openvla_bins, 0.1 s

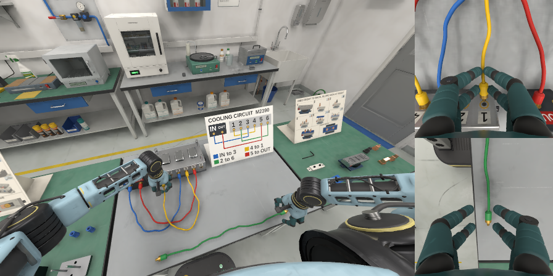R 332 323 595, 0 70 71, -29 -68 67, 32, tips 19 -24 131, 19 24 131, -19 24 131, -19 -24 131. L -217 244 683, -1 70 72, -96 19 -20, 1, tips 19 7 132, 19 -10 131, -19 -13 130, -19 13 130. Base. Camera 715, 0 -70 -72

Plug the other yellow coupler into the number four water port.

128 128 128 128 128 128 73 128 128 128 128 128 128 128 128 128 128 128 128 128 128 128 128 128 128 0 128 128 128 128 128 128 128 128 128 128 128 128 128 128 128
